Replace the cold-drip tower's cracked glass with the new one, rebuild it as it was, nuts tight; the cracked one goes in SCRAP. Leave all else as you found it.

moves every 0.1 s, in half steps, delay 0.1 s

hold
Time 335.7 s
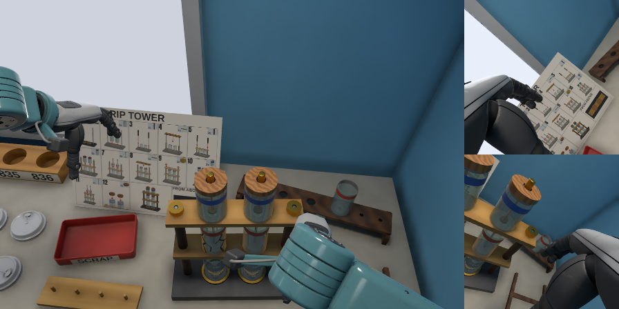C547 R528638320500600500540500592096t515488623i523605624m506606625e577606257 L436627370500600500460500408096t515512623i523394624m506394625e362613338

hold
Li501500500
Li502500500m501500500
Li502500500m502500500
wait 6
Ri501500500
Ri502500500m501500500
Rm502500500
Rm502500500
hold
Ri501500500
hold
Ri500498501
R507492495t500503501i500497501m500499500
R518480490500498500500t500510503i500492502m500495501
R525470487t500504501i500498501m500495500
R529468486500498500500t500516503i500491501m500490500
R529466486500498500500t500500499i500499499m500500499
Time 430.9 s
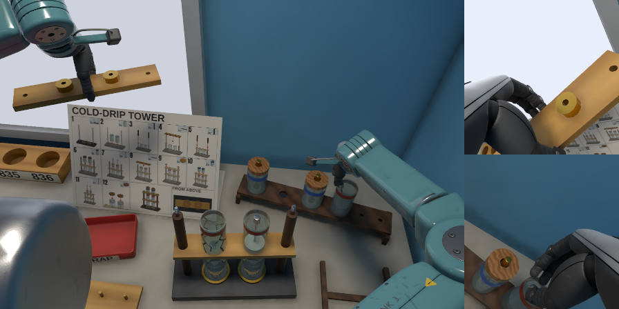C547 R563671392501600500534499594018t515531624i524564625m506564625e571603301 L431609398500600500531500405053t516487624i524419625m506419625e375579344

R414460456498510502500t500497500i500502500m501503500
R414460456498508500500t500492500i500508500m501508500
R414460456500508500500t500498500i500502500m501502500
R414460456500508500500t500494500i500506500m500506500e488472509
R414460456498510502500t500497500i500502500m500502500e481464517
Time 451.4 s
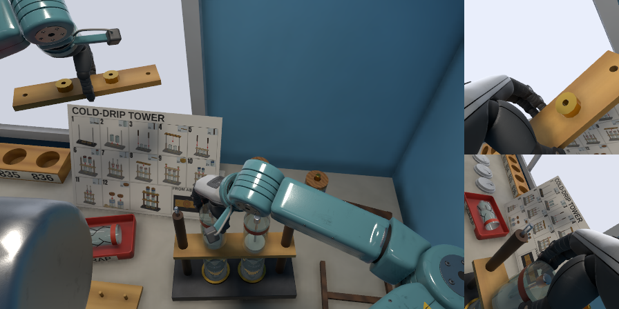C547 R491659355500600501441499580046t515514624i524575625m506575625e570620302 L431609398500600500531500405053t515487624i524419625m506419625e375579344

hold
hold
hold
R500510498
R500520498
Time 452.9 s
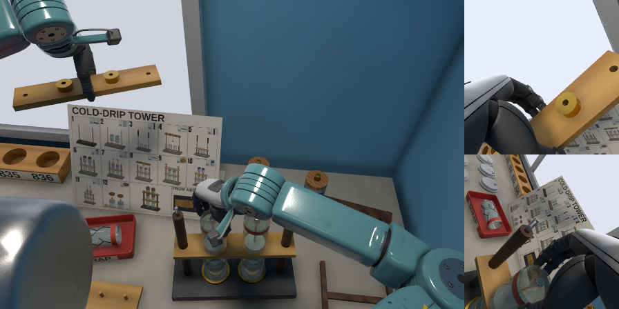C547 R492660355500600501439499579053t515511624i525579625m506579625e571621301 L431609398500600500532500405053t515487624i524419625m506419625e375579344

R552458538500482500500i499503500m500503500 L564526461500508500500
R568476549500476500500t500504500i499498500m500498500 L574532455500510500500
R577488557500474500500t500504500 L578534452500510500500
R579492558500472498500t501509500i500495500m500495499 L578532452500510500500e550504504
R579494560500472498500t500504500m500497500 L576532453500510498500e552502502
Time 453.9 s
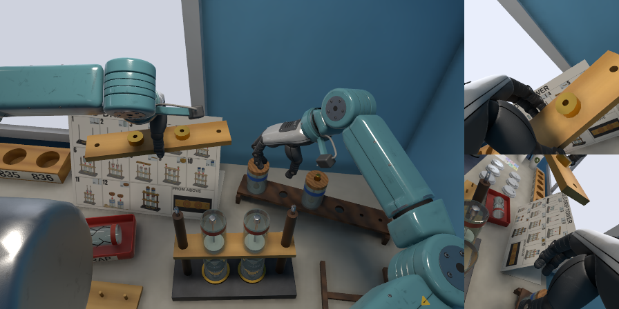C547 R527648381499600500412499547047t515516624i524578625m506578625e568617307 L468625376500600500516500401053t515487624i524419625m506419625e399583346

R556496542500480498500 L576532455500510500500
R541498530500486498500t500503500m500499500 L576532455500510500500e569510481
R525498517t499500500m500499500 L576532453500510498500
Rt500505499i500497499m500497499 L576532453500510498500
Rt500499500i500499500m500499500 L574534455500508500500
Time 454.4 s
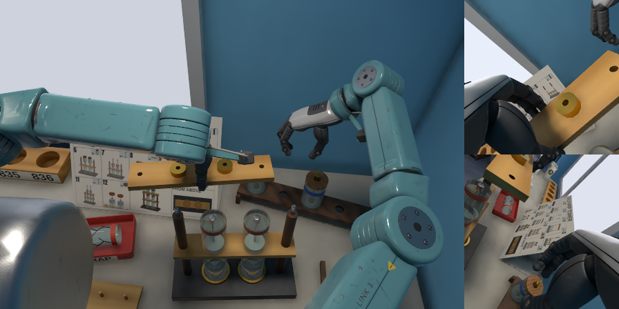C547 R539647391499600500405499532037t515522624i524573625m506574625e557614318 L489634363501600500507500400053t515487624i524419625m506419625e416587342

L566534459502508500500
L543534472
Ri500501500 L519532487500502498500
L506520498
L502506500
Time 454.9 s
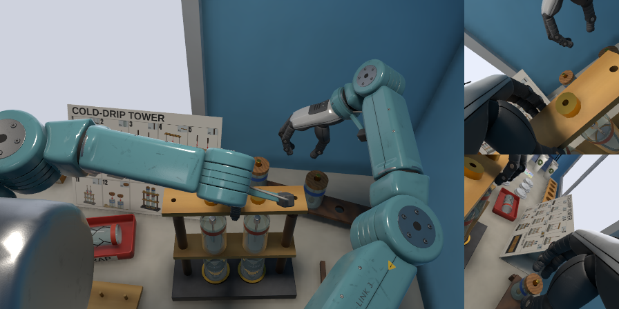C547 R540647391500600500405500533036t515521624i524572625m506573625e557613318 L502644354501600500502500400053t515487624i524419625m506419625e429593337

hold
hold
hold
Re504484496
Re506474494
Re506474494
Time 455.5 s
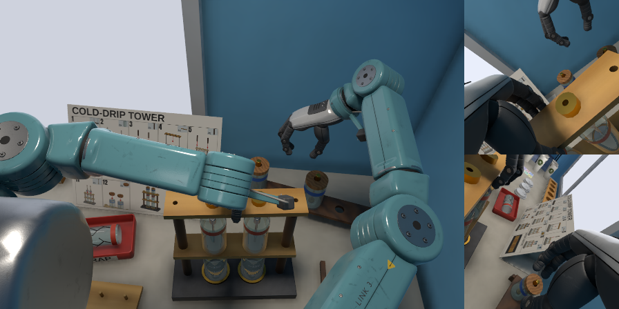C547 R540647391500600500405500533037t515521624i524573625m506573625e557612318 L503644355501600500502500400053t515487624i524419625m506419625e429593337

Re504476494
Re502474496
Re500474498
Re500478496
Re498476498
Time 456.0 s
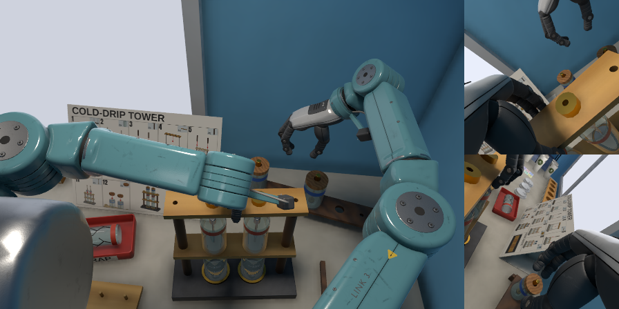C547 R540647391500600500405500533037t515521624i524573625m506573625e558605317 L503644355501600500502500400053t515487624i524419625m506419625e429593337

hold
hold
hold
hold
L500502502500502500500
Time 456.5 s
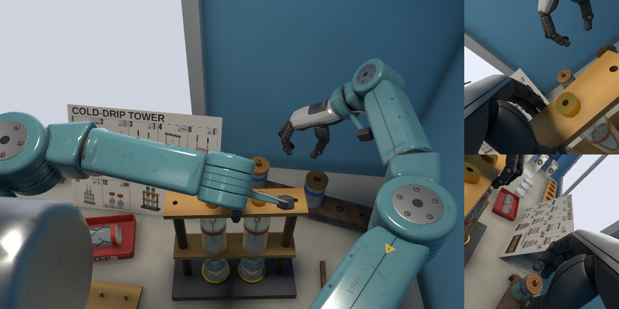C547 R540647391500600500406500533037t515521624i524573625m506573625e558602317 L503645355501600500502500400053t515487624i524419625m506419625e429593337

L500506502500502502500
L500508502
L500508500
L500508500
L500510500
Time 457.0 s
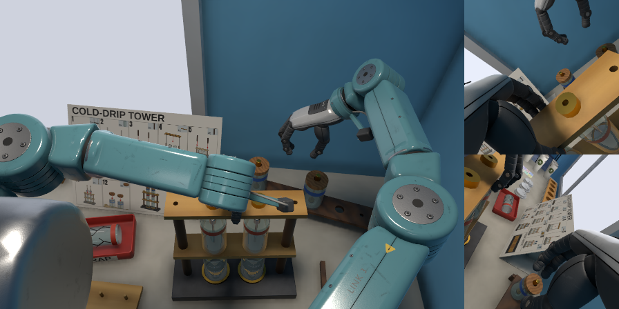C547 R540647391500600500406500533037t515521624i524573625m506573625e558602317 L503647355500600500501500400053t515487624i524419625m506419625e430594337

hold
L500502500
hold
hold
L500504500
L500510502500498498500
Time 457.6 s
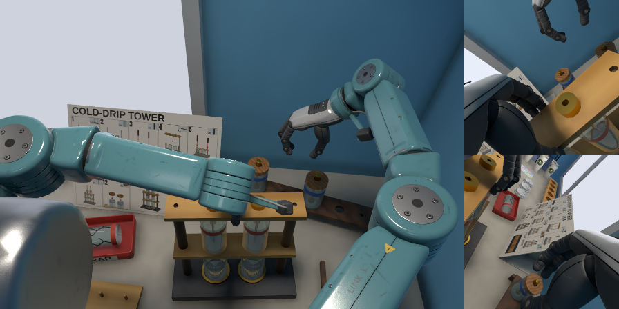C547 R540647391500600500406500533037t515521624i524573625m506573625e558602317 L503648355500600500501500400053t515487624i524419625m506419625e430595337

L500514500e496520506
L498514500e498520506
L500510500e498516504
Le498508502
hold
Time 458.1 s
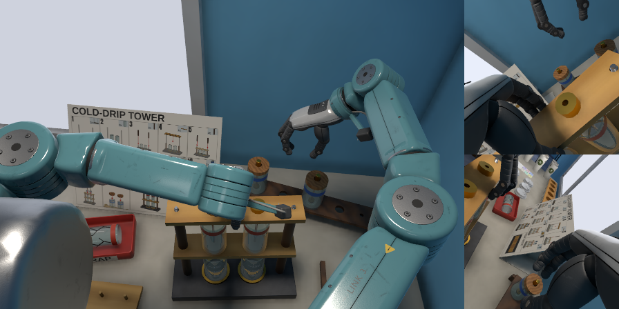C547 R540647391500600500406500533037t515521624i524573625m506573625e558603317 L503652355501600500502500400053t515487624i524419625m506419625e429599338

hold
hold
hold
L500504500
L500508500
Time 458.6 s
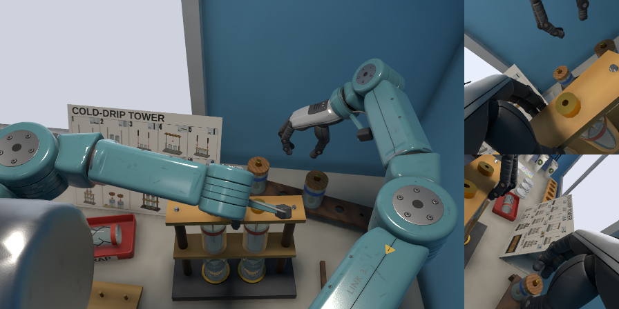C547 R540647391500600500406500533037t515521624i524573625m506573625e558603317 L503651355501600500502500400053t515487624i524419625m506419625e430599338

L498508500
L498508500t500486499i500506500m499508499
L500504500t500495500i500502500m500503500
Lt500501500i500499500m500499500
Lt500501500i500499500m500499500
Lt500501500i500498500m500498500
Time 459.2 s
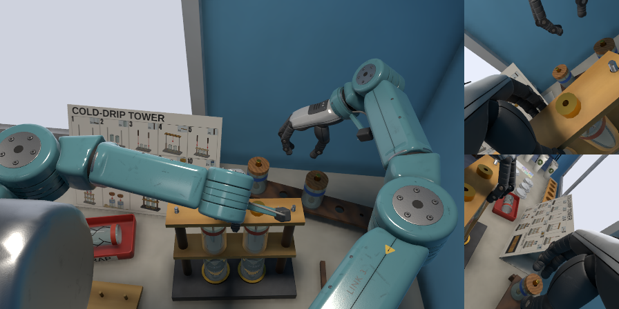C547 R540647391500600500406500533037t515521624i524573625m506573625e558603317 L503653355501600500502500400056t515489624i524418626m506418625e430600338

Lt500502500i500497500m500498500
Lt500506500i500494500m500494500
Lt500507500i500494500m500493500
Lt500505500m500495500
hold
L498496500
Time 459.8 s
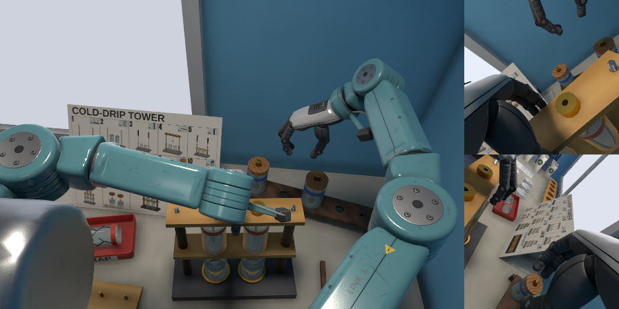C547 R540647391500600500406500533037t515521624i524573625m506573625e558603317 L503653355501600500502500400070t515496624i524411626m506411625e430600338

L496478500
L492460500
L488460499500502500500t501495500i500502500m500502500
L486474499500504500500t500498500i500501500
L488484501500506500500t500498500
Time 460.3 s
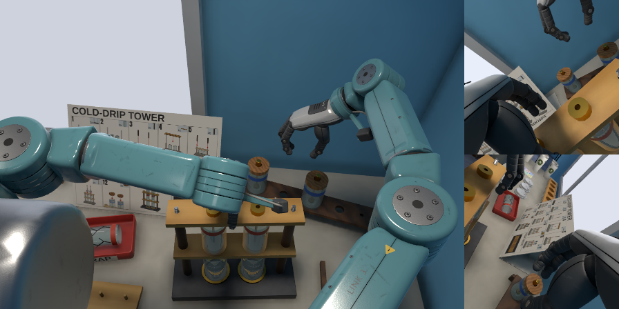C547 R540647391500600500406500533037t515521624i524573625m506573625e558603317 L501646355501600500501500400068t515494624i524412626m506412625e428597339

L488490501500508502500t500493500i500504500m500504500
L488494501500508502500t500496500m500505500e482488507
L488496499498508500500t500496500i500504500m500505500
L486496499498508500500t500497500i500504500m500505500
L484498501500508500500t500496500i500504500m500505500
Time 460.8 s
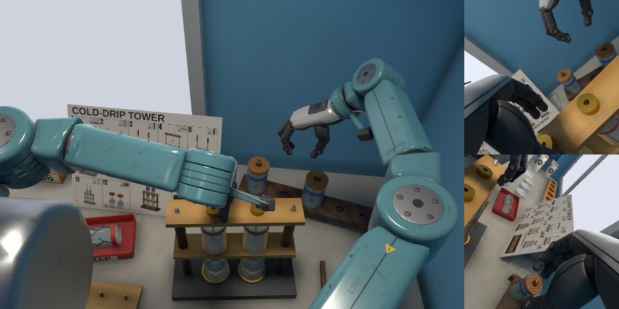C547 R540647391500600500406500533037t515521624i524573625m506573625e558602317 L497644355501600500493500400056t515489625i524417626m506418625e422595342

L484498501500508500500t500496500i500505500m500505500
L484498499500508502500t500496500i500505500m500505500
L484498499500510502500t500496500i500505500m500504500
L484498499500508500500t500496500i500504500
L488500501t500498500i500502500m500502500
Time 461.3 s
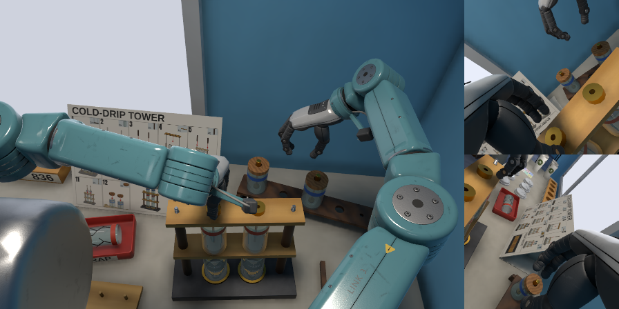C547 R540647391500600500406500533037t515521624i524573625m506573625e558602317 L493644355500600500486500401044t515483625i524423626m506425625e418594344

L496500500498502500500t500492499i500505499m500505499
Lt500499500i500502500m500501500
Li501500500m500499500
L500504500t500502500i500499500
L500516500m500499500
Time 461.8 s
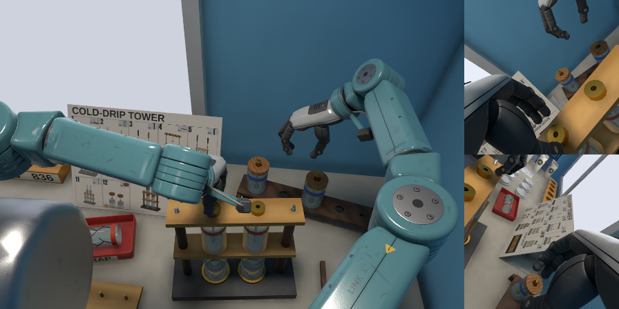C547 R540647391500600500406500533037t515521624i524573625m506573625e558602317 L492644355500600499484499401039t515480624i524426625m506426625e416594345

L500526500t500497500i500503500m500503500
L500528500t500495500i500504500m500505500
L500524500i500504500
L500514500t500496500i500505500m500505500
Lt500496500i500504500m500505500
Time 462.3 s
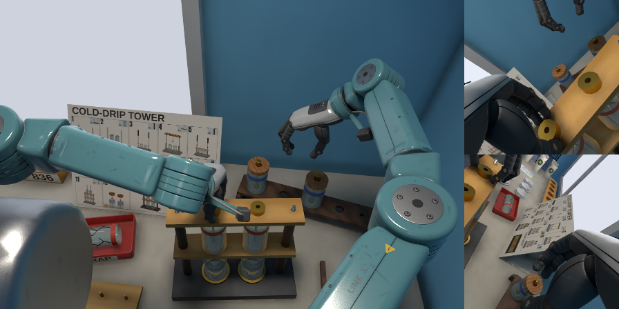C547 R540647391500600500406500533037t515521624i524573625m506573625e558602317 L492649355500600499484499401031t515476624i524430625m506431625e416597345

Li500504500
Lt500496499m500502499
Lt501486496i499506498m500506497
L500498502t502477493i498510497m500510496
L496492500t502476492i498511497m500511496
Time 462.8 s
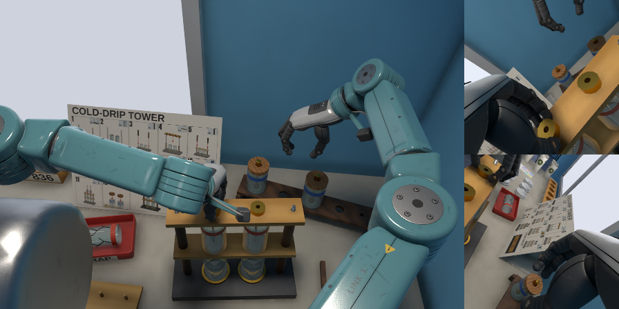C547 R540647391500600500406500533037t515521624i524573625m506573625e558602317 L492649355500600499484499401022t516472624i524435625m506434624e416598345

L486480501m500512496
R498500496 L472472499i499512496
R485498479500506500500 L460472500
R468494459500514500500t500499500m500501500e550484444 L456478498t501479493i498511496e456482508
R455492438500520500500e559478423 L450488496t501481494i498509497m499510496e454486512
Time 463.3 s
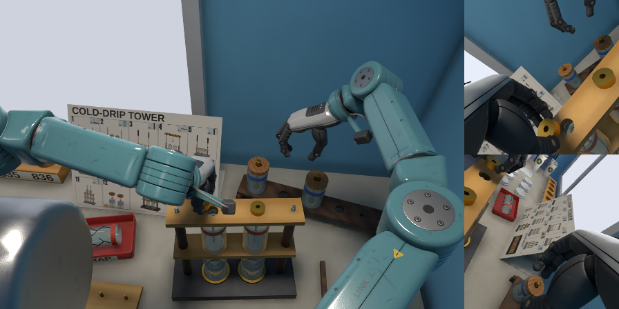C547 R538647388500600500407500536037t515521624i524573625m506573625e560602314 L486644355500600499484499401021t516471624i524436625m507435625e411595347

R444492422500526500500i500501500 L448496496t501483495i498507498m499509497
R436490415500528502500t500499500 L454500500t501485496m499508497
R434490413500526502500m500501500 L466502500t501486496i499506498
R438492417500526502500 L482500501t501487496m500507497
R443492425498524502500 Lt501487497i499506499
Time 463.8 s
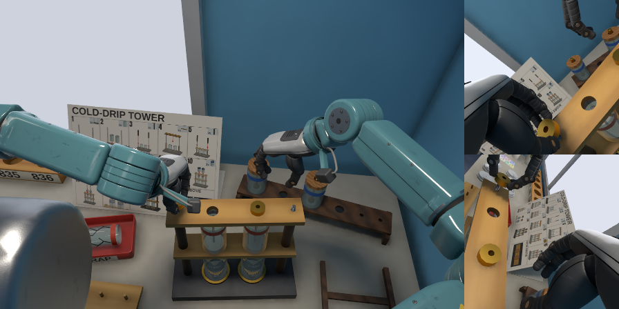C547 R523645368501600501418500557039t515520624i524574625m506574625e574598294 L475643354501600499484500401022t515472624i524435625m506435625e400594349

R453494440498518502500e510490465 L500500500t501485496i499507498m500508497
R466496457498514500500 Lt502480494i499509497m500510496
R483498477 Lt502481494i499509497
hold
hold
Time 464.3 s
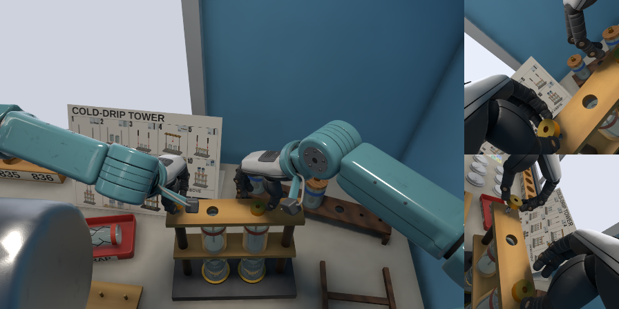C547 R514643356500600500426500567039t515520624i524574625m506574625e577597285 L474643354500600499484499401022t515472624i524436625m506435625e399594349

hold
Lt502482495
hold
R498508498 Li498508498
R498522498 Lm499510497
R498530498t500505500i500495500m500496500 Lt502483495m500509497
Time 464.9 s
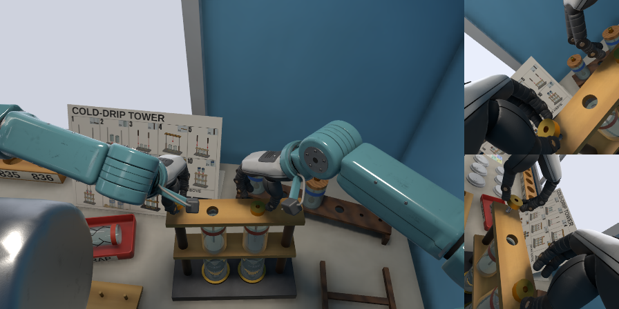C547 R514644356500600500426500567039t515520624i524574625m506574625e577597285 L474643354500600499484499401022t515472624i524436625m506435625e399594349

R498528498 Lt501484495i499508498m500509497
R500520498i500495500m500496500 Lt501486496m500508497
Rt500499500i500495500m500496500 Li499507498
Ri500496500m500496500 Lt501487497i499506499m500507498
Rm500496500 Lt501488497
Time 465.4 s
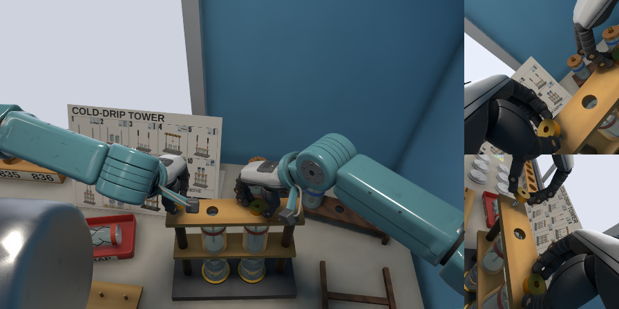C547 R513649356500600500426500567030t515524624i524568625m506570625e577599285 L474643354500600499484499401022t516472624i524435625m506435625e399594349

Rt501509498i499496499m500497499
R500500500t502520495i499492497m500494497 Lt500491498i499504499m500505498
R500496500t502527492i498488496m500490496 Lt500493499i499503499
R508486502500496500500t502523493i498488496 Lt500495499i500502499m500503499
R520474501500488500500i498487496m500490496 Lt500495499
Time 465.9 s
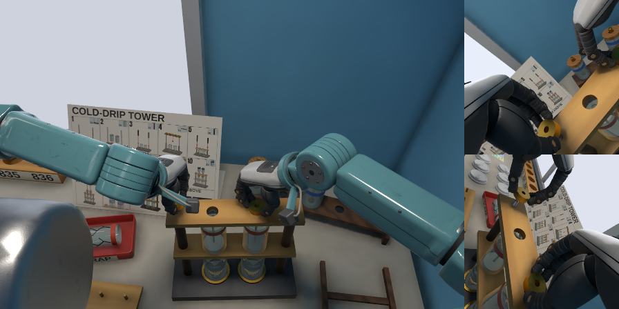C547 R513649356500600500426500567022t516528623i524565625m506565624e577599285 L474643354500600499484499401023t515473624i524435625m506435625e399594349

R534472500500482500500 Lt500495499i500501500
R542476500500478500500 Li499502500
R548484500500474500500 Lt500493498
R552492500500470500500 Lt500494499
R550498500500472500500 Lt500495499i500502499
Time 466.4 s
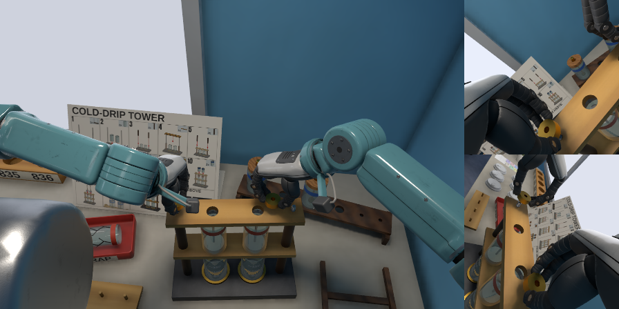C547 R522644356500600500415500553022t515528624i524565625m507565624e578600283 L474643354500600499484499401024t515473624i524435626m507434625e399594349

R540502500500478500500
R526500501500484500500e498494502
Lt501493498i499503499m500504498
R502498500 Lt501491498i499504499m500505498
Lt501490498m499506498
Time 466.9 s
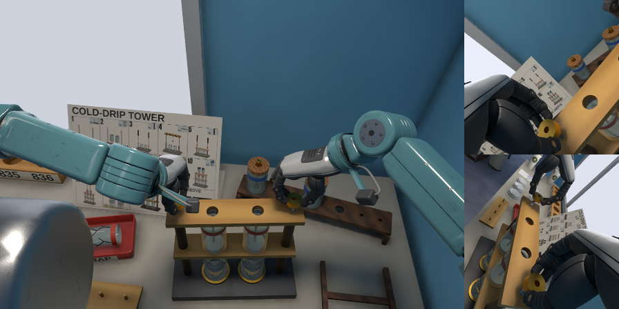C547 R531643356499600500407499537022t515528624i524565625m507565624e578600283 L474643354500600499484499401024t515473624i524435625m507434625e399594349

Lt501486496i499506498m499507497
Lt501484496i499507498m500508497
R500500500 Lt501485496m500508497
R500502500
hold
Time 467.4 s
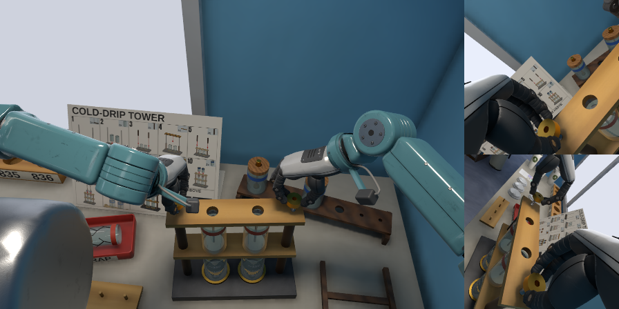C547 R531643356500600500407500538022t515528624i524565625m507565624e578600283 L474643354500600499484499401022t516472624i524435625m506435625e399594349

hold
Lt500487497m500507498
Rt502521493i499488497m499491497 Li499506499
hold
R504500500 Lt501488497i499505499
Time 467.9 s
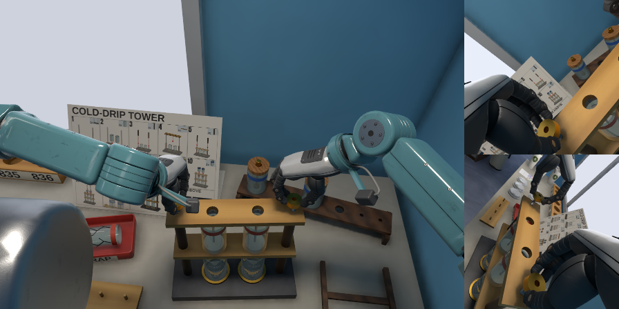C547 R531644356500600500407500538021t515528624i524565625m506565624e578600283 L474643354500600499484499401022t515472624i524436625m506435625e399594349

Rt501519494i498489497m500492497 L498502498t501491498i500504499m500505498
R504504498t501517495i498490497m500493497 L498504498t500493498i500503499m500504498
R502508498t501515496i498491497m500493498 L498508500t500495499i500502499m500503499
R500510500t501514496i498492497m500494498 L500510500t500496499i499501499
R500508500t501513496 L500508500t500494499i499502500
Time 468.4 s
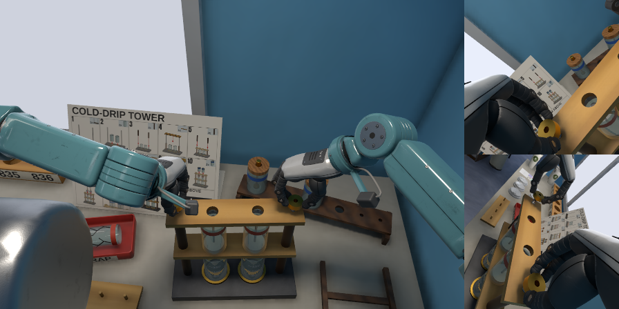C547 R532645355500600500407500538022t515528624i524564625m506565624e578601283 L474645354500600499484499401023t515473624i524435625m506435625e399594349

R500506500i498493498m500495498 L500504500t501491498i499504499m500505498
Rt501516495i498491497m500493497 Lt501488497i499505499m500507498
Rt502521494i498489497m500491497 Lt501489498m500506498
Rt502522493i498488496m500490496 Lt501490498
Rt502523492i498486496m500489496 L500502500t501492498i500503499m500505498
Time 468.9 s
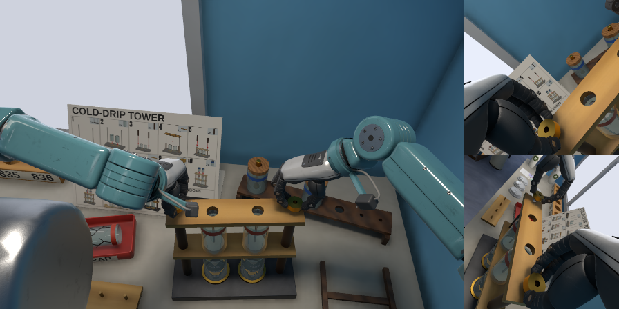C547 R532646355500600500407500538022t515528624i524565625m506565624e579601283 L474646354500600499484499401023t515473624i524435625m506435625e399595350

R498506502500502500500 L500508500t500493498m500504498e498498500
R494510502500508500500t502522493i498487496m499490496 L500512500500510500500t500495499i500502500m500503499e494498500
R496510502500532500500t502520494 L500508502500544500500
R498504502502558500500t501519494i499491497m500493497 L500504502500582500500t500491498i499504499m500505498
R498502504500572498500t501515496i499493498m500496499 L500502500500600500500i499503499
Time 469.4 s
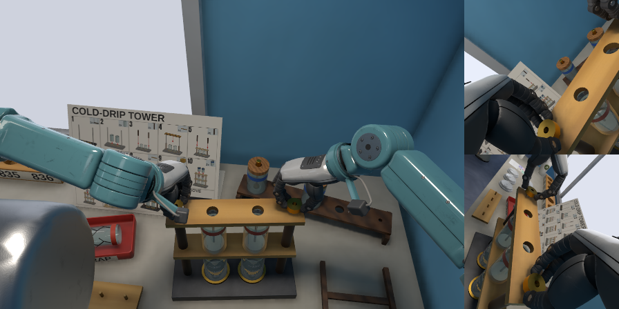C547 R531647355500600500414500552021t515528624i524564625m506564624e579602281 L474647354500600499464499407024t515473625i524435625m506435625e396595350

R498502504500576500500t501513497i499494499 L500502500500604500500t500492498i499502499m500504499e422530506
R500502502500576502500t501512497i499495499m500497499 L500502500500602498500
R500502502502574502500t501511497i499496499m500498499 L500502500500600498500t500491498i500504499m500505499
R500502502500570500500t501510498m500499500e498490500 L500502502500598500500t500489497i500505499m500506498
R500502502500570500500t502511498m500498500 L500502502500596500500t500488497
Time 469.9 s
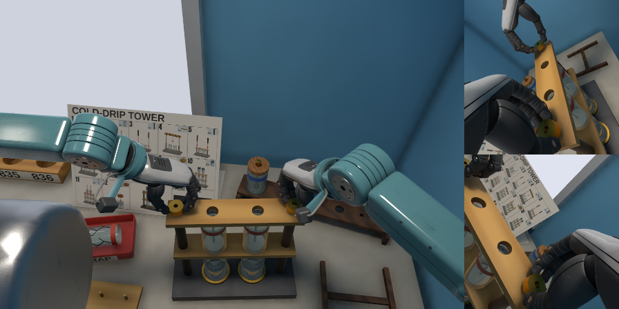C547 R531647356500600500465500594023t514526624i524563625m506564624e581604273 L474647354500600500404500473023t516473624i524435625m506435625e379603352

R500502502500572500500t503516496i499493498m500495498 L500502502500598500500t500489497
R500502502500574500500 L500502502500602500500t500490498
R500502502500574500500t503515496m500495498 L500502500500606500500t500491498i499504499m500505498
R500502502500574500500t503513497i499494499m500496499e477464557 L500504500500604500500t500492498
R500502502500554498500t501506499i499498500m500498500 L500502500500574500500t500496499i500502499m500502499
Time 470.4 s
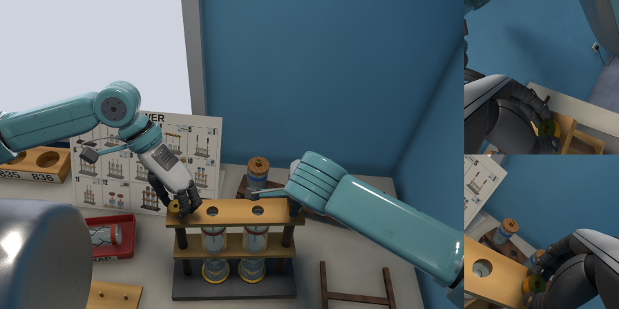C547 R531647356499600500530500595022t514527624i524563625m506565624e579599280 L474647354500600499420500559023t516473624i524435625m506435625e388613353

R500502502500522498500t500499500i500501500m500501500 Lt499500500i500499500m500499500
R500504502500470500500 L500502500502476502500t499501500
R500504500498422500500t501499500i500502500m500502500 L500502500502426502500t499501500i500498500m500498500e434488505
R500500500500400500500t500499500i500503500m500502500 L500502500502402500500t500502500i500497500m500497500
R500498500502400500500t500497500i500504500m500503500 L500500500500402500500t500503500i500496500m500496500
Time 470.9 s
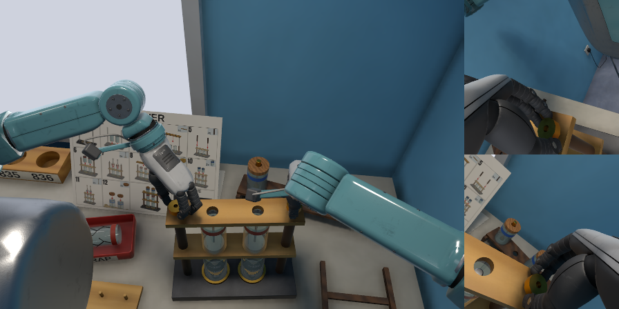C547 R531648356500600499512501599027t514524624i524565625m506567625e579599280 L474648354499600500413499550027t515475624i525433625m506433625e390613353

R502498500502404500500 L500498500498406498500t501503500
R502500500500406500500 L500498500498408498500t500501500m500498500e468450493
R500500502500404500500t501500500i500502500m500501500 L500500500500408500500e490458494
R500500502500402500500i500502500m500501500 L500500500500406500500i499499500e510482500
R500500500500398500500t501501500 L500500500500400500500t499500500
